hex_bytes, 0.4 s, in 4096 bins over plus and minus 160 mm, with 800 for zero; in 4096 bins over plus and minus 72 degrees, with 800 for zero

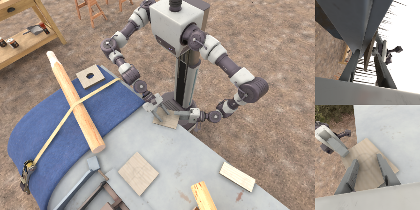R -6 859 433, 58 60 -55, -69 0 -73, 50. L 49 871 454, -100 0 8, 0 -100 0, 40. Camera 875, -5 85 52, 100 6 0

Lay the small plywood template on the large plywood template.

8477FA7B680080080084B8057E47FA800800800FFF
